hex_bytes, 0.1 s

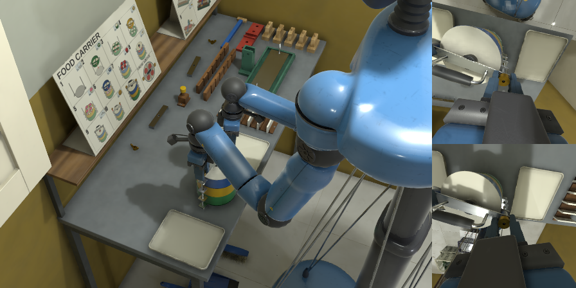R 50 1314 1191, -1 100 -1, 9 1 100, 26. L -43 1316 1062, 1 100 1, -40 1 -92, 25. Base. Camera 2315, 0 74 67, 100 0 0

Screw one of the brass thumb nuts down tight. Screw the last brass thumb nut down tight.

7FD8048017FD806A97FF7800800800800800800FFF800800800
